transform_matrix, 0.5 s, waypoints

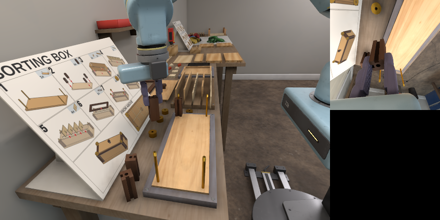R 563 190 125, 0 0 -100, -85 -52 0, 21. Base. Camera 443 574 297, 23 -86 -46, -97 -22 -7
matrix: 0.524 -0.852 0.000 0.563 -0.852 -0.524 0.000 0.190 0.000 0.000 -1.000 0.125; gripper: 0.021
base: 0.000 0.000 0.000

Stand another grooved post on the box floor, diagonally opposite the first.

matrix: 0.039 -0.999 -0.003 0.443 -0.999 -0.039 -0.006 0.320 0.006 0.003 -1.000 0.141; gripper: 0.000
